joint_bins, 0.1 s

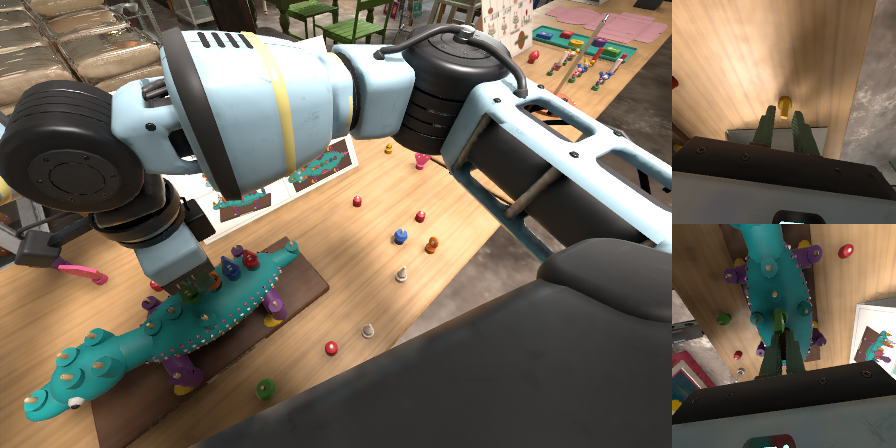R joints 125 2 -87 95 95 -93 -14, 415 76 147, 0 0 -100, 96 30 0, 7. L joints 125 15 -123 41 -50 70 102, 685 191 37, -2 -21 -98, 100 -8 0, 24. Torso joints 359. Base. Camera 199 -29 472, 56 -24 -80, -39 -92 0

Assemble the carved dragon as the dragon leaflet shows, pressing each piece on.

126 128 126 128 126 129 128 0 127 127 128 126 128 128 127 56 128 128 128 128
